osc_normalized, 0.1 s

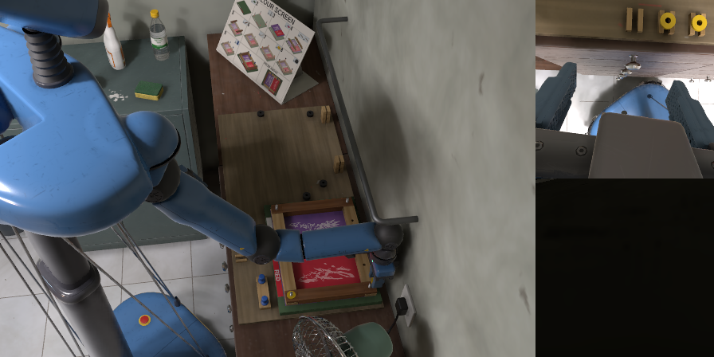R 487 -577 96, 0 0 -100, -61 -79 0, 23. L 320 -24 107, 40 -40 -82, -71 -70 -1, 94. Base. Camera -308 -947 1547, 45 45 -77, 71 -71 0

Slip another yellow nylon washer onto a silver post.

[-0.002, 0.000, 0.001, 0.000, 0.000, 0.000, 0.61, 0.000, 0.000, 0.000, 0.000, 0.000, 0.000, -1.00, 0.000, 0.000, 0.000]
